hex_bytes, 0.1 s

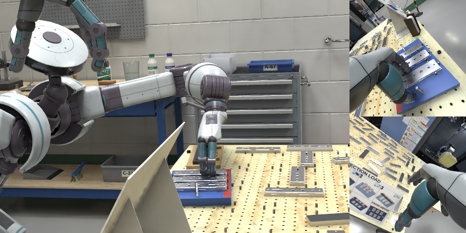R -191 76 907, 0 100 0, 98 0 -22, 119, tips 21 -14 152, 30 130 154, 6 130 155. L 73 476 1613, -2 100 -2, 10 2 99, 59, tips 22 -16 153, 33 -97 154, 9 -94 152. Camera 521, -1 19 98, 100 6 0

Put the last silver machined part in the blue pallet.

7FD7FD8008008008010008008008008008008008008008008007FC8008008008015388008008007FF7EB8008007E3801
